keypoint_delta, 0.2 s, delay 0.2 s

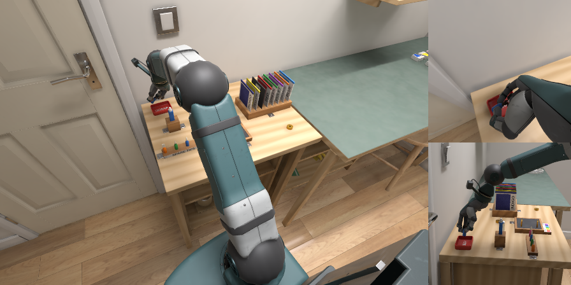R -254 544 707, -54 83 -14, 40 40 83, 2, tips 18 34 106, 20 57 108, 7 45 63. Camera 1424, 0 75 66, 100 0 0

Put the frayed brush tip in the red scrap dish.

R499513502497500508494497500t501505498i500496499m500500500
